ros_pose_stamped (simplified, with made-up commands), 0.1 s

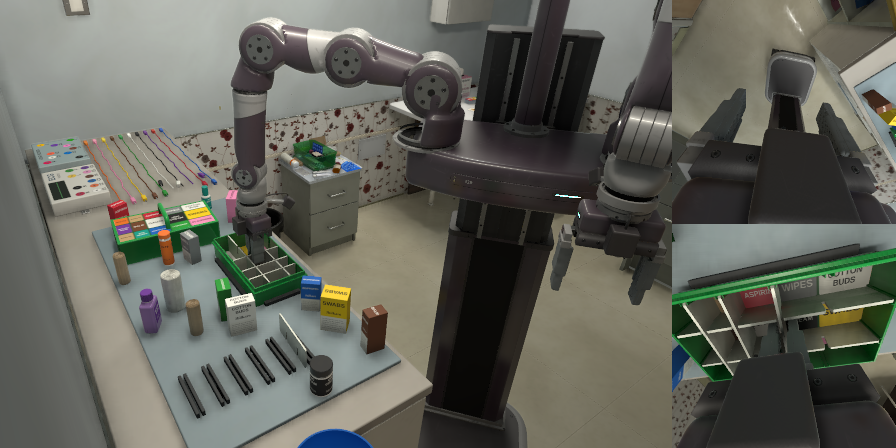R 96 -562 54, 0 0 -100, -63 -78 0, 13. L 335 99 299, 0 0 -100, 0 -100 0, 94. Base. Camera 977 -102 718, -83 -24 -50, -29 96 2
right_pose: {position: {x: 0.0956, y: -0.5624, z: 0.0542}, orientation: {x: 0.943, y: -0.334, z: 0.001, w: 0.001}}
right_gripper: {position: 0.0127}
left_pose: {position: {x: 0.3352, y: 0.0986, z: 0.2991}, orientation: {x: -1.000, y: 0.000, z: 0.001, w: 0.002}}
left_gripper: {position: 0.0940}
base: {forward: 0.0000, left: 0.0000, turn_left: 0.000}

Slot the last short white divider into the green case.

right_pose: {position: {x: 0.0963, y: -0.5610, z: 0.0772}, orientation: {x: 0.944, y: -0.330, z: 0.000, w: 0.001}}
left_pose: {position: {x: 0.3352, y: 0.0995, z: 0.2989}, orientation: {x: -1.000, y: 0.000, z: 0.001, w: 0.002}}
base: {forward: -0.0001, left: -0.0001, turn_left: 0.000}
